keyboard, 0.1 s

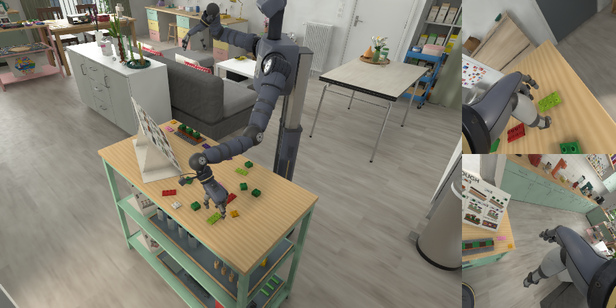R -194 429 1658, 0 100 0, -100 0 -8, 96, tips 15 -12 123, 21 106 124, 4 106 125, -13 107 122, -28 104 102. L -42 854 809, 0 100 0, -77 0 64, 48, tips 15 -3 123, 15 -89 124, 7 -43 74, -10 -41 66, -21 -39 60. Base. Camera 893, 1 57 82, 100 -3 0

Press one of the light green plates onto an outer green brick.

L> a1 f3 s1 x14 thumb 1 -4 -6 index 1 5 -7
